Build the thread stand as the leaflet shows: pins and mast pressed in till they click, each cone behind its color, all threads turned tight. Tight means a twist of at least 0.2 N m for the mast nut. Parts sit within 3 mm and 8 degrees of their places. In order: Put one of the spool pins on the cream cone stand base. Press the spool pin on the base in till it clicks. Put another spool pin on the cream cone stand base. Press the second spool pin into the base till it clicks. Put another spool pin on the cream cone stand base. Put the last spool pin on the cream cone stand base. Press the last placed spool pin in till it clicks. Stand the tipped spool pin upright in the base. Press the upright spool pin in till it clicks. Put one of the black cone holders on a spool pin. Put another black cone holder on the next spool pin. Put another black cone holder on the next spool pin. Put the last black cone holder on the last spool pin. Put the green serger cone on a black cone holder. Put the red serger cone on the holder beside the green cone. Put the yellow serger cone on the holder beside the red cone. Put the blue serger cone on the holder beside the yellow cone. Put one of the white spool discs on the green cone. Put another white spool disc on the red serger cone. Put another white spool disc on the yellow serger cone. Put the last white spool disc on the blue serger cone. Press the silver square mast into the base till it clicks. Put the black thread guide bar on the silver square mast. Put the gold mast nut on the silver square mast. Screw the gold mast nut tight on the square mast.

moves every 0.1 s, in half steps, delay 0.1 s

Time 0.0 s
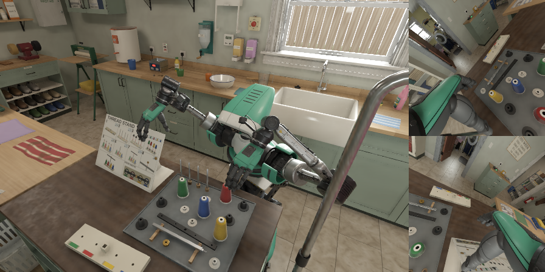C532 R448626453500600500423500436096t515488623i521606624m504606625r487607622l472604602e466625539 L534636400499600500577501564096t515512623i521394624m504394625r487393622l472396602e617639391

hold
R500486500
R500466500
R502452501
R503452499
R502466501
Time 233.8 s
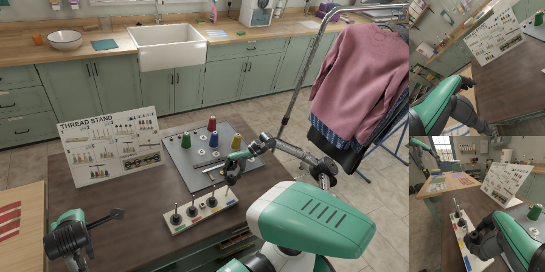C543 R546706409481578440404497526013t515526624i515564625m506545562r490543556l478542551e655706429 L434670325500600501557501418096t515512623i521394624m504394625r487393622l472396602e471694271

R500540500
R500564502e522514490
R500576502
R500582502
R498580502
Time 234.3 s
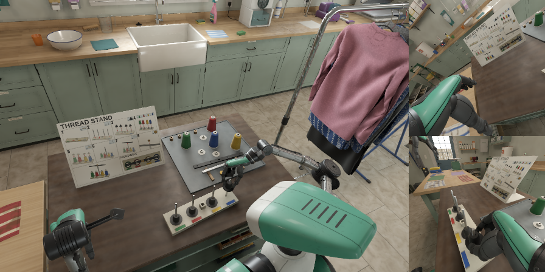C543 R546717409481578440404497526013t515526624i515564625m506545562r490543556l478542551e659709427 L434670325500600501557501418096t515512623i521394624m504394625r487393622l472396602e471694271

R498568502
R500554502
R500538500
R500524500
R500512500
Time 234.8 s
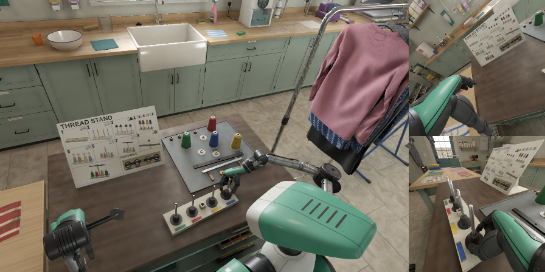C543 R546734409481578440404497526014t515526624i515564625m506545562r490543556l478542551e661714425 L434670325500600501557501418096t515512623i521394624m504394625r487393622l472396602e471694271

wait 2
Rt500505499i501495499
R500500500t499500500i500499500
R500498500t500499500i500501500
R500494500t500498500i500502500
R500474500t500498500i500502500
R500450498t500497500i500503500
R500422498t500492500i500510500m500499504r500498504l500499503e490474510
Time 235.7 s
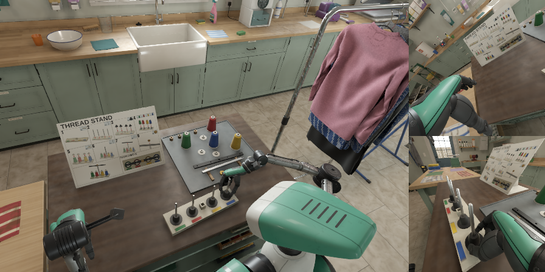C543 R546733410481578440404497526017t515523624i515566625m506545562r490543556l478542551e661714425 L434670325500600501557501418096t515512623i521394624m504394625r487393622l472396602e471694271

R500404498t500489500i500514500m500499506
R500392500m500500507r500498507l501498506
R500390500i500507500m500500506r500500504l501499503
R500390502m500500506r500500504l500500503
R496396510500504500500l500500502e466462514
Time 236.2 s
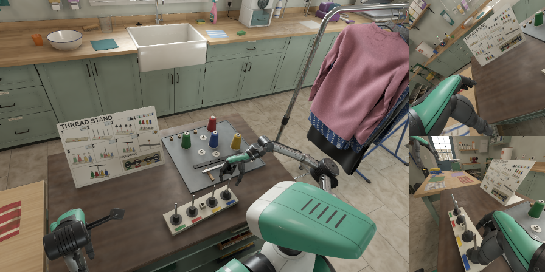C543 R545709410481578440404497527035t515512624i515581625m506544570r490541562l478540556e656707429 L434670325500600501557501418096t515512623i521394624m504394625r487393622l472396602e471694271

R478420536498514502500r500500502
R462454564496524502500r500500502
R451490582496530502500l501500501
R449514588496534502500r500499501
R447526590496536502500
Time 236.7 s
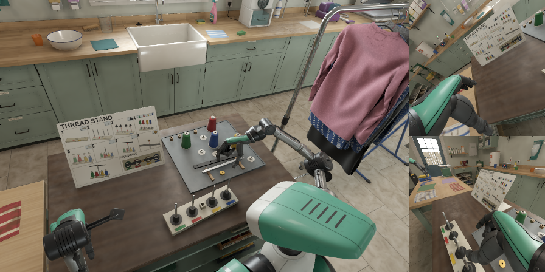C543 R539692421472576442409497540036t515511624i515582625m506544574r490541565l478540558e647701432 L434670325500600501557501418096t515512623i521394624m504394625r487393622l472396602e471694271

R447528590496536502500l500499501e478498504
R445528590498536502500
R445526590498536504500
R445528590498536504500
R447528590498536502500
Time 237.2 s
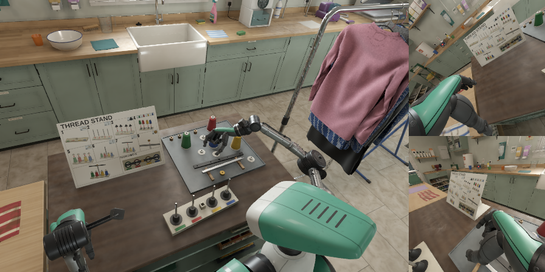C543 R524699444454574451425497566036t515511624i515582625m506544574r490540566l478539560e639701433 L434670325500600501557501418096t515512623i521394624m504394625r487393622l472396602e471694271

R447528590498536502500
R445528588498536502500e448494502
R445528588498536502500e446492498
R445528590498536502500e436492496
R447526588498536502500e430494492
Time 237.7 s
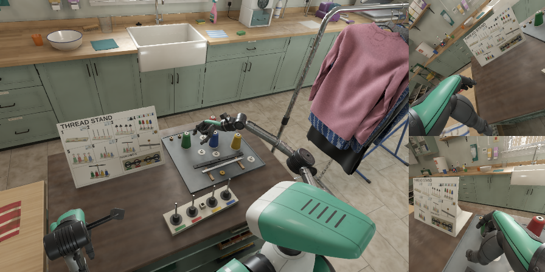C543 R510706468440572465448499586036t515511624i515582625m506544574r490540566l478539560e626701434 L434670325500600501557501418096t515512623i521394624m504394625r487393622l472396602e471694271

R448528580498534502500e428494488
R458522566500528502500
R470516548500520502500
R486508526
hold
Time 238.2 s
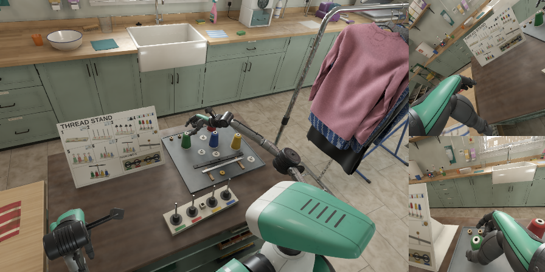C543 R498711487433571479471500596036t515511624i515582625m506544574r490540566l478539560e609699431 L433670325500600501557501418096t515512623i521394624m504394625r487393622l472396602e471694271

R500500502502502500500
hold
hold
R498516498
R498534500
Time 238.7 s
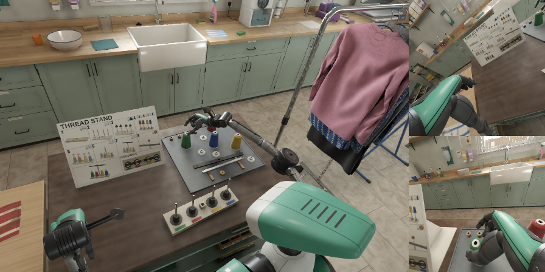C543 R497711488432571481473500596036t515511624i515582625m506544574r490540566l478539560e608699431 L434670325500600501557501418096t515512623i521394624m504394625r487393622l472396602e471694271

R498548500
R500548500
R500540500
R502528500
R500512500
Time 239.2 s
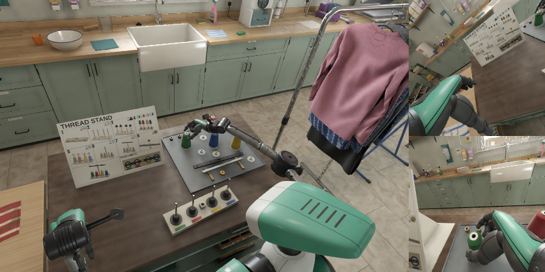C543 R497722488432571481473500596036t515511624i515582625m506544574r490540566l478539560e609704431 L434670325500600501557501418096t515512623i521394624m504394625r487393622l472396602e471694271

hold
R500500500
hold
Rt500503500i500497500
Rt500505500i500495500
Ri500495500
Rt500504500i500496500
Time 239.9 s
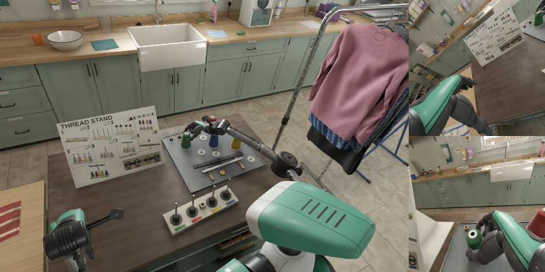C543 R497724488432571481473500596033t516514624i515579625m506544574r490540566l478539560e609705431 L434670325500600501557501418096t515512623i521394624m504394625r487393622l472396602e471694271

Rt500504500i500496500
Ri500496500
Rt500504500i500496500
Rt499499500i499496500
hold
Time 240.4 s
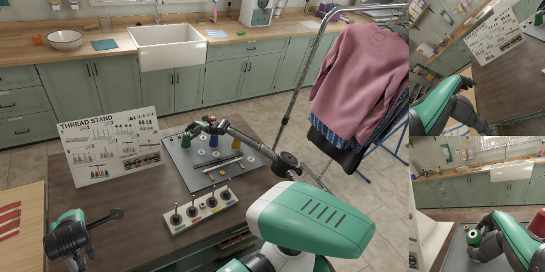C543 R497724488432571481473500596025t516518624i515573625m506544574r490540566l478539560e609705431 L434670325500600501557501418096t515512623i521394624m504394625r487393622l472396602e471694271

Ri500496500
Rt500499500i500496500
Rt500501500i500501500
Rt501508499i501495499m500500499l501501499
Rt501514498i502488497m500500497r500500497l501500497
R500496498t501518497i502483496l501500497
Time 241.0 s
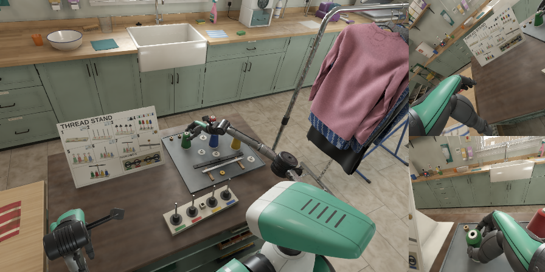C543 R497724488432571481473500596023t515519624i515570625m507544573r490540566l479539559e609705431 L434670325500600501557501418096t515512623i521394624m504394625r487393622l472396602e471694271

R502476498m500500497r500500497l501500497
R502452494t501517497i502483496m500500497r500500497l501500497
R500434470500496500500m500500497e508470502
R498434442500490500500m500500497r500500497l500500498e518470504
R495446416500484500500t502518496m500500497r500501497l500500498e526480506
